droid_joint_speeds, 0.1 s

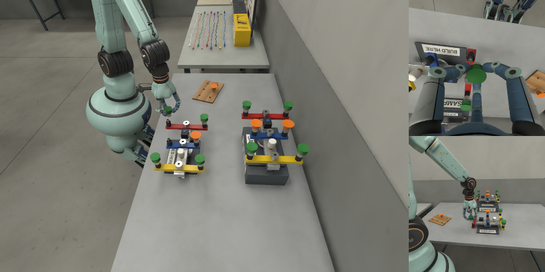R joints 41 -2 133 10 42 -115, 232 -200 155, 1 1 -100, 38 92 1, 26, tips 0 -22 145, 18 10 145, -18 10 145. Torso joints 246. Base. Camera 455 -877 723, -7 68 -73, 100 7 -3

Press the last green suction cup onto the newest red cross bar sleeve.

[0.11, 0.06, -0.04, 0.02, -0.01, -0.13, 0.92, 0.000, 0.000, 0.000, 0.000, 0.000, 0.000, 0.000, 0.000, 0.000, 0.000, 0.000, 0.000, 0.00]
